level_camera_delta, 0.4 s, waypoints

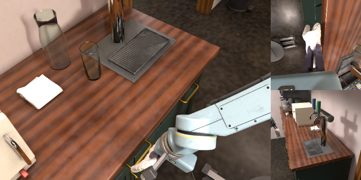R 54 649 293, -38 92 13, -82 -40 40, 6. Base. Camera 1652, 0 78 63, 100 0 0

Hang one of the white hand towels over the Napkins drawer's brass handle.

R534605535526488499494
